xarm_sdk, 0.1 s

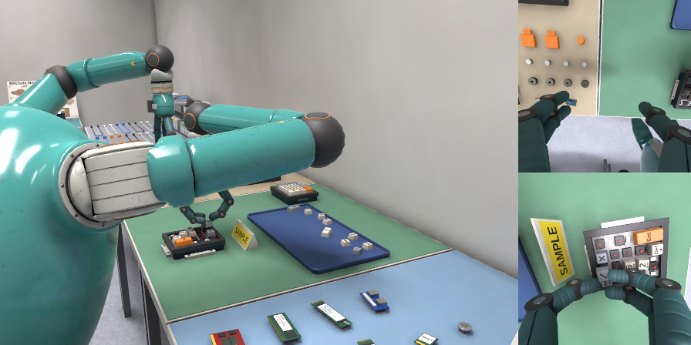R 385 -63 47, -1 -1 -100, -87 50 0, 7, tips 0 -14 130, 12 12 131, -12 8 129. L 473 186 171, 0 0 -100, -41 -91 0, 97, tips 0 58 145, 12 -57 146, -12 -57 147. Base. Camera -238 -799 417, 71 65 -26, 67 -74 -3
right.set_servo_cartesian([384.6, -63.2, 47.4, 179.9, -0.6, -119.8])
right.set_gripper_position(47)
right.move_thumb(0.0, -14.4, 129.6)
right.move_index(11.5, 11.8, 131.5)
right.move_middle(-11.5, 7.7, 129.3)
left.set_servo_cartesian([473.1, 185.7, 171.4, 180.0, -0.3, -24.2])
left.set_gripper_position(657)
left.move_thumb(0.0, 57.6, 145.2)
left.move_index(11.5, -57.4, 146.3)
left.move_middle(-11.5, -56.6, 146.8)
base.move(0.0, 0.0, 0.0)

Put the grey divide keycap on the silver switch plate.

right.set_servo_cartesian([383.5, -63.0, 43.4, 179.9, -0.5, -119.9])
right.set_gripper_position(0)
right.move_thumb(0.0, -11.6, 128.1)
right.move_index(11.5, 6.6, 129.1)
right.move_middle(-11.5, 7.5, 129.4)
left.set_servo_cartesian([473.1, 185.8, 171.4, 180.0, -0.3, -24.2])
left.set_gripper_position(659)
left.move_thumb(0.0, 58.4, 146.0)
left.move_index(11.5, -57.4, 146.2)
left.move_middle(-11.5, -57.4, 147.0)
base.move(0.1, 0.0, 0.0)
